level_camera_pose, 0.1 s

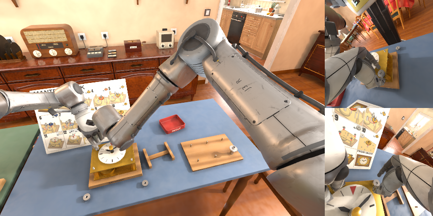R -149 534 481, -1 100 3, 33 -3 94, 19, tips 15 26 134, 16 76 136, 7 47 79, -11 43 71. L -290 535 437, 3 100 -1, -70 3 71, 19, tips 15 -26 134, 17 -76 135, 7 -47 80, -11 -44 71. Base. Camera 636, 0 61 79, 100 0 0
R463634370499600503533497594019t500500500i500500500m500500500r500500500 L428634359503600499430503571019t500500500i500500500m500500500r500500500 B500500500

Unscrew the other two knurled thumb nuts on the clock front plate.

R462635370502600503560497580019m500500501 L428635359502600497455504589019m500499500r500500499
